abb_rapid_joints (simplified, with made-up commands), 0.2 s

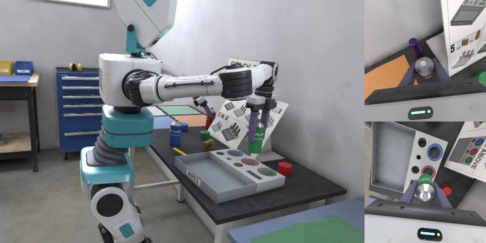R joints 107 50 -99 92 -79 93 -66, 495 -281 157, 0 0 -100, 96 29 0, 51. L joints 107 59 -124 101 -107 36 35, 604 288 65, 58 -19 -79, -30 -95 0, 51. Torso joints 357. Base. Camera -148 -1114 489, 35 89 -28, 94 -35 8
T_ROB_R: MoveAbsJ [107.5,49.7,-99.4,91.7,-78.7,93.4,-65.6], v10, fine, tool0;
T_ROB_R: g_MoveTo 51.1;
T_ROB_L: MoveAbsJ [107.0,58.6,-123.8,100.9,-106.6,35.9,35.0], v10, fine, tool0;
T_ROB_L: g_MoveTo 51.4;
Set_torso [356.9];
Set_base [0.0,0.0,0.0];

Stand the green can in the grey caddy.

T_ROB_R: MoveAbsJ [106.9,52.3,-99.4,87.3,-80.2,94.4,-72.4], v300, fine, tool0;
T_ROB_R: g_MoveTo 44.3;
T_ROB_L: g_MoveTo 45.5;
Set_base [-0.2,0.0,0.0];
